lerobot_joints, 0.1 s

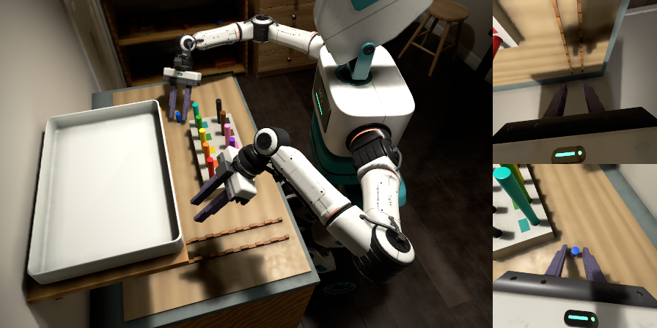R joints 84 44 -80 70 -70 70 -51, 610 -187 38, 17 55 -82, 95 -30 0, 39. L joints 135 70 -111 127 -105 82 -111, 496 329 202, 66 15 -73, -22 98 0, 39. Torso joints 234. Base. Camera 403 792 929, -3 -64 -77, -100 4 0
{"right_j1.pos": 83.6, "right_j2.pos": 43.7, "right_j3.pos": -80.3, "right_j4.pos": 70.2, "right_j5.pos": -69.9, "right_j6.pos": 69.7, "right_j7.pos": -50.7, "right_grip.pos": 30, "left_j1.pos": 134.8, "left_j2.pos": 69.6, "left_j3.pos": -111.4, "left_j4.pos": 126.8, "left_j5.pos": -105.4, "left_j6.pos": 81.9, "left_j7.pos": -111.4, "left_grip.pos": 31, "t1.pos": 234.0, "forward.pos": 0.0, "left.pos": 0.0, "turn_left.pos": 0.0}

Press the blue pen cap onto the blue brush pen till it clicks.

{"right_j1.pos": 83.6, "right_j2.pos": 43.6, "right_j3.pos": -80.3, "right_j4.pos": 70.2, "right_j5.pos": -69.9, "right_j6.pos": 69.7, "right_j7.pos": -50.6, "right_grip.pos": 0, "left_j1.pos": 134.8, "left_j2.pos": 69.6, "left_j3.pos": -111.4, "left_j4.pos": 126.8, "left_j5.pos": -105.4, "left_j6.pos": 81.9, "left_j7.pos": -111.4, "left_grip.pos": 31, "t1.pos": 234.0, "forward.pos": 0.0, "left.pos": 0.0, "turn_left.pos": 0.0}
